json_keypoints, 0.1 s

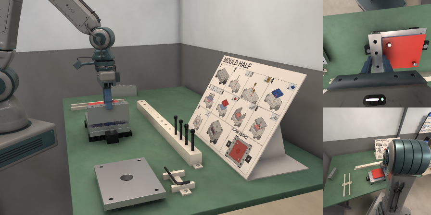R 241 -320 974, 0 -1 -100, 65 76 -1, 30. Base. Camera -532 -1006 1263, 82 50 -29, 51 -86 -3
{"arm": {"points": [241.3, -318.9, 1093.7, 224.6, -338.7, 973.9, 257.1, -301.0, 973.5]}, "base": [0.0, 0.0, 0.000]}

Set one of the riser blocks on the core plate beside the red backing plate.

{"arm": {"points": [241.0, -318.1, 1090.6, 229.2, -332.0, 970.7, 251.8, -305.8, 970.5]}}
